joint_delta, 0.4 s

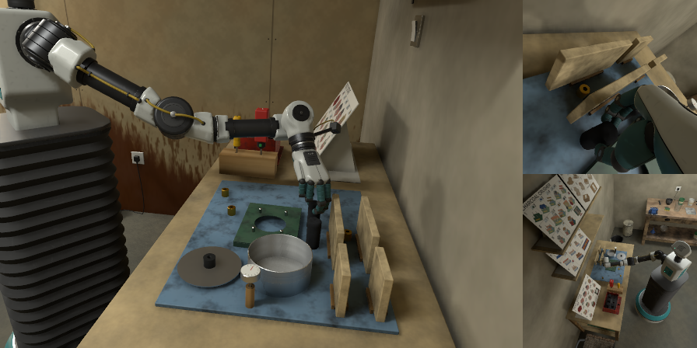R joints 47 39 38 -11 -85 83, 432 -701 73, 0 0 -100, -37 -93 0, 28, tips 15 24 124, 24 68 125, 7 67 125, -10 40 66, -21 39 59. Torso joints 349. Base. Camera -200 -1223 505, 60 69 -40, 76 -65 3

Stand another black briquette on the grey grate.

R500500500500500500484t501508498i499496499m500497499r500500498l500500498 B500500500
